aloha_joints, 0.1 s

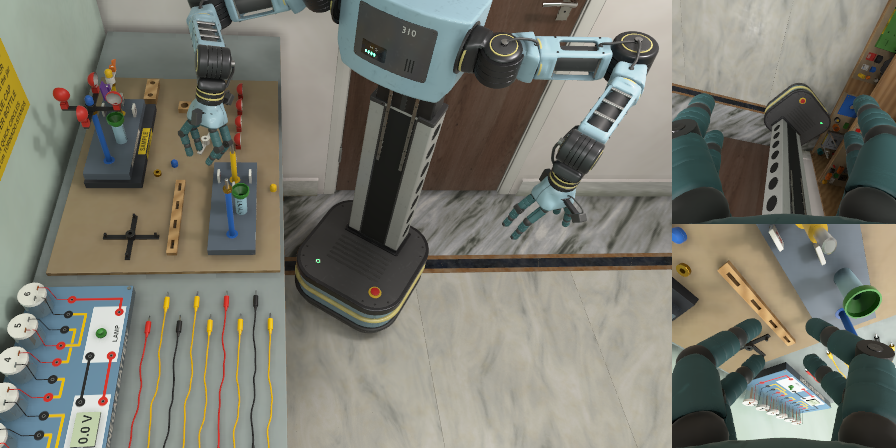R joints 53 59 -50 113 -116 90 131, 502 -261 186, 30 2 -95, -7 100 0, 36, tips 19 -26 131, 19 26 131, -19 26 131, -19 -26 131. L joints 74 124 -79 130 -85 82 -33, 252 470 194, 0 0 -100, 77 -64 0, 112, tips 19 66 131, 19 -66 131, -19 -66 131, -19 66 131. Torso joints 774. Base. Camera 1180 408 1139, -56 -26 -79, -51 85 8
[1.297, 2.161, -1.386, 2.277, -1.480, 1.439, -0.575, 1.00, 0.019, 0.066, 0.131, 0.019, -0.066, 0.131, -0.019, -0.066, 0.131, -0.019, 0.066, 0.131, 0.930, 1.037, -0.873, 1.981, -2.016, 1.574, 2.282, 0.32, 0.019, -0.026, 0.131, 0.019, 0.026, 0.131, -0.019, 0.026, 0.131, -0.019, -0.026, 0.131, 0.774, 0.000, 0.000, 0.000]

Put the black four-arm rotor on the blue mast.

[1.298, 2.163, -1.386, 2.278, -1.480, 1.438, -0.576, 1.00, 0.019, 0.066, 0.131, 0.019, -0.066, 0.131, -0.019, -0.066, 0.131, -0.019, 0.066, 0.131, 0.914, 0.970, -0.898, 1.780, -2.125, 1.422, 2.185, 0.32, 0.019, -0.027, 0.131, 0.019, 0.026, 0.131, -0.019, 0.026, 0.131, -0.019, -0.026, 0.131, 0.774, 0.000, 0.000, 0.000]
